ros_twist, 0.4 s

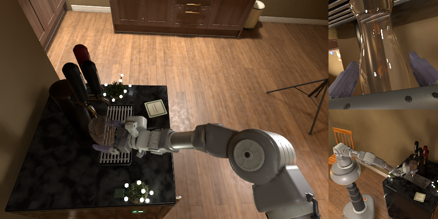R 744 -90 119, 84 45 -31, -47 88 0, 94. Camera 399 29 763, 33 -47 -82, -74 -67 8

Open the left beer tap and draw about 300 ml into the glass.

twist: {linear: {x: -0.112, y: -0.059, z: 0.055}, angular: {x: 0.00, y: 0.00, z: 0.00}}
gripper: {position: 0.094}
